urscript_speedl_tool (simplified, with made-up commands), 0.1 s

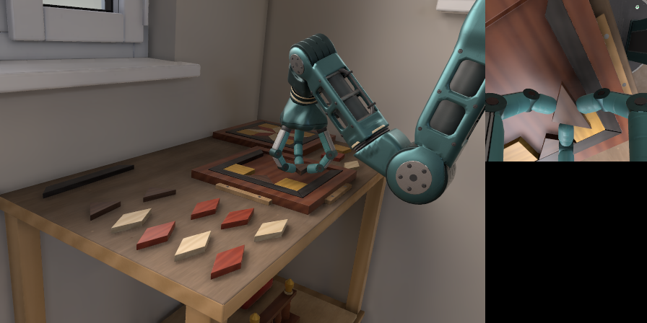R 142 275 823, 6 100 -4, -2 -4 -100, 27, tips 0 -21 136, 19 11 136, -19 11 136. Base. Camera 308, 3 30 95, 100 -8 0

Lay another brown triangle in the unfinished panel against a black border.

speedl(in_tool([0.041, -0.009, 0.019, 0.03, -0.04, 0.07]), a=5)
rq_move(215)
set_thumb([0.000, 0.000, 0.000])
set_index([0.000, 0.000, 0.000])
set_middle([0.000, 0.000, 0.000])
set_base([0.000, 0.000, 0.00])
